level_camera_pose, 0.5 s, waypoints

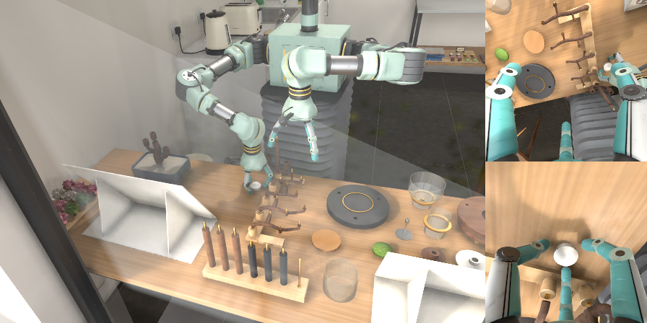R -20 818 1027, 0 100 0, 50 0 86, 57, tips 0 -37 147, 32 18 146, -32 18 147. L 121 556 881, 0 100 0, -99 0 10, 142, tips 0 82 147, 71 -41 147, -71 -41 147. Base. Camera 1577, -5 57 82, 100 8 0
R495704507500600500550500586057t500500500i500500500m500500500 L530639470500600500401500510142t500500500i500500500m500500500 B500500500

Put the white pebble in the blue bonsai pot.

R495705507500600500550500586048t500505500i496498500m504498500
